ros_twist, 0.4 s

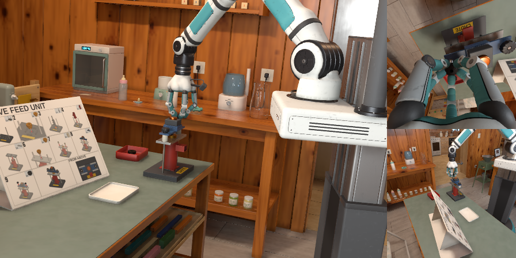R 472 -387 214, 0 0 -100, 100 5 0, 22, tips 0 -19 145, 18 -6 145, 11 15 145, -11 15 145, -18 -7 146. Camera 313 1421 565, 6 -97 -22, -99 -7 8

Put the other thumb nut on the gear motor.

twist: {linear: {x: 0.000, y: 0.000, z: -0.024}, angular: {x: 0.00, y: 0.00, z: 0.00}}
gripper: {position: 0.008}
thumb: {thumb_x: 0.000, thumb_y: 0.000, thumb_z: 0.000}
index: {index_x: 0.000, index_y: 0.000, index_z: 0.000}
middle: {middle_x: 0.003, middle_y: -0.002, middle_z: 0.004}
ring: {ring_x: 0.000, ring_y: 0.000, ring_z: 0.000}
little: {little_x: 0.000, little_y: 0.000, little_z: 0.000}
